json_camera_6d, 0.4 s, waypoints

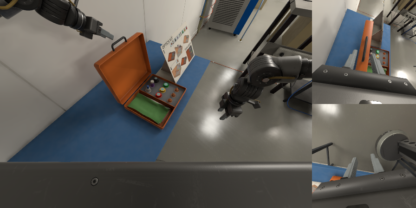R 349 53 620, 0 54 84, -9 84 -54, 40. L -229 -320 546, 44 -9 90, 85 37 -38, 40. Base. Head 0 57. Camera 693, 0 -54 -84
{"right": {"position": [0.349, 0.053, 0.620], "rotation": [0.996, 0.076, -0.047, -0.090, 0.837, -0.539], "gripper": 0.040}, "left": {"position": [-0.229, -0.320, 0.546], "rotation": [0.300, -0.924, -0.239, 0.849, 0.372, -0.375], "gripper": 0.040}, "base": [0.000, 0.000, 0.000], "head": [-0.002, 1.000]}

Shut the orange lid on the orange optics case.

{"right": {"position": [0.350, 0.054, 0.620], "rotation": [0.994, 0.089, -0.057, -0.106, 0.834, -0.541], "gripper": 0.040}, "left": {"position": [-0.231, -0.322, 0.550], "rotation": [0.300, -0.924, -0.239, 0.849, 0.373, -0.374], "gripper": 0.040}, "base": [0.000, 0.000, 0.000], "head": [-0.015, 0.996]}
